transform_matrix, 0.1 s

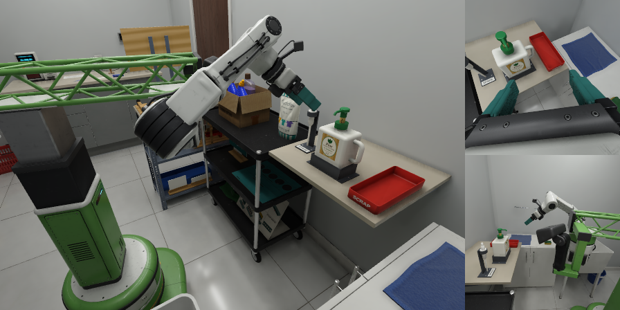R 695 -172 330, 72 -18 -67, -10 -98 16, 94. Base. Camera 327 -780 553, 19 84 -51, 97 -24 -3
matrix: 0.683 -0.100 0.723 0.695 0.050 -0.982 -0.183 -0.172 0.728 0.161 -0.666 0.330; gripper: 0.094
base: 0.000 0.000 0.000

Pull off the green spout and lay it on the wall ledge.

matrix: 0.648 -0.063 0.759 0.751 0.053 -0.990 -0.128 -0.148 0.760 0.123 -0.639 0.328
